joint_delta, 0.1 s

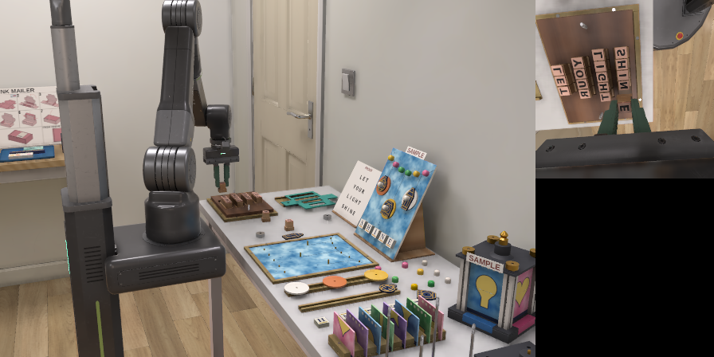R joints -65 37 103 0 40 -24, 294 346 82, 0 0 -100, -100 1 0, 19. Torso joints 463. Base. Camera -217 -1478 653, 33 90 -28, 94 -35 -1

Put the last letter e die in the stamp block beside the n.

R500504500501494499481 B500500500
